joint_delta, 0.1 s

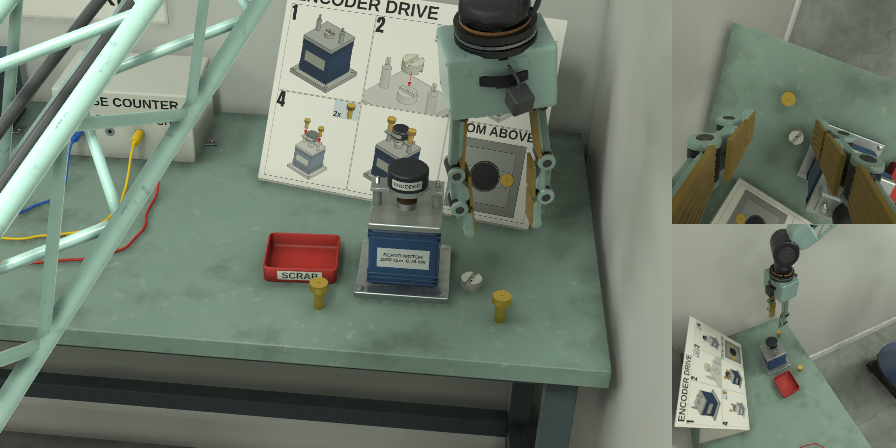R joints 20 61 67 -5 45 -28, 992 -366 165, 9 -10 -99, -20 97 -12, 67. Torso joints 250. Base. Camera -159 -307 909, 82 10 -56, 12 -99 0

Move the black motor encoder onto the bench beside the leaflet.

R483478517467485686500 B500500500
